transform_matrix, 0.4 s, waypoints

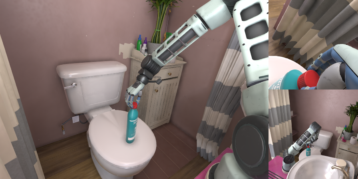R 753 -59 238, -1 0 -100, -12 99 0, 26, tips 12 19 105, 17 57 106, 3 57 105, -10 51 102, -23 52 92. Camera 283 314 603, 72 -55 -43, -57 -81 9
matrix: -0.993 -0.117 -0.010 0.753 -0.117 0.993 -0.003 -0.059 0.010 -0.002 -1.000 0.238; gripper: 0.026; thumb: 0.012 0.019 0.105; index: 0.017 0.057 0.106; middle: 0.003 0.057 0.105; ring: -0.010 0.051 0.102; little: -0.023 0.052 0.092

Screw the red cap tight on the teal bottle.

matrix: -0.828 0.560 -0.008 0.751 0.560 0.828 0.001 -0.058 0.007 -0.003 -1.000 0.230; gripper: 0.010; thumb: 0.014 0.041 0.098; index: 0.017 0.044 0.103; middle: 0.003 0.051 0.104; ring: -0.010 0.052 0.102
